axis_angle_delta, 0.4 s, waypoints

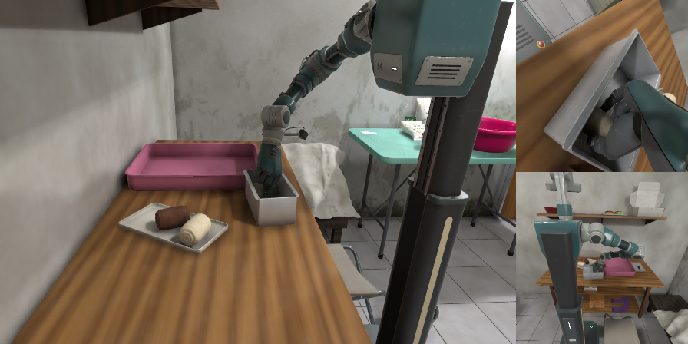R 344 -179 43, 29 -21 -93, -8 97 -24, 23, tips 16 21 124, 16 72 125, 6 45 63, -10 43 56, -22 41 51. Base. Camera 474 762 476, -11 -92 -37, -99 10 3

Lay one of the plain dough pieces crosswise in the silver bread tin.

position: 0.1 0.0 0.0; gripper: 2.3; thumb: 0.0 -0.1 0.0; index: 0.0 0.1 0.0; middle: 0.0 0.0 0.0; ring: 0.0 0.0 0.0; little: 0.0 0.0 0.0
base: 0.0 0.0 0.0
